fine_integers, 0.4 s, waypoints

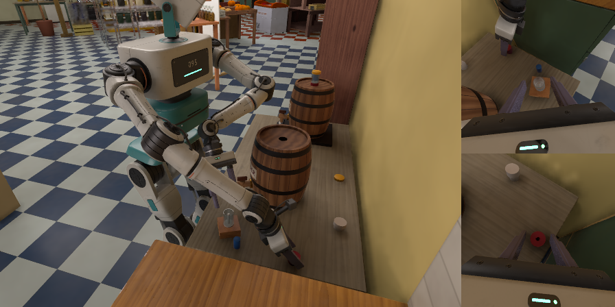R 666 -196 36, 40 34 -85, 65 -76 0, 64. L 403 -182 124, 51 -34 -79, -56 -83 0, 64. Base. Camera 799 -785 787, -45 71 -54, 85 53 -1
66570,-19562,3610,-26729,-9989,-7624,6416,40304,-18156,12401,26831,-8208,9228,6444,0,0,0

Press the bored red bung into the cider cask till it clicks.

66506,-19608,3699,-26726,-9991,-7611,1584,40306,-18151,12395,26833,-8206,9228,6444,-2,-1,-2
